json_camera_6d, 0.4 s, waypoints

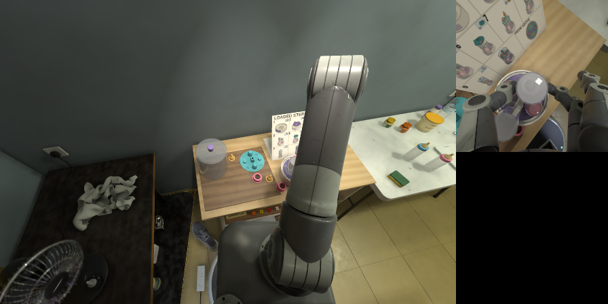R 462 18 1005, 33 24 91, 75 52 -41, 51, tips 0 -39 175, 30 96 176, 0 35 178, -30 94 176. Camera 1035, 0 -57 -82
{"arm": {"position": [0.462, 0.018, 1.005], "rotation": [0.571, -0.821, 0.008, 0.753, 0.519, -0.405], "gripper": 0.051, "thumb": [0.000, -0.039, 0.175], "index": [0.030, 0.096, 0.176], "middle": [0.000, 0.035, 0.178], "ring": [-0.030, 0.094, 0.176]}}

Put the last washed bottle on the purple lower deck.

{"arm": {"position": [0.462, 0.035, 1.028], "rotation": [0.570, -0.822, 0.007, 0.753, 0.519, -0.405], "gripper": 0.036, "thumb": [0.000, -0.022, 0.172], "index": [0.030, 0.095, 0.176], "middle": [0.000, 0.012, 0.171], "ring": [-0.030, 0.094, 0.176]}}
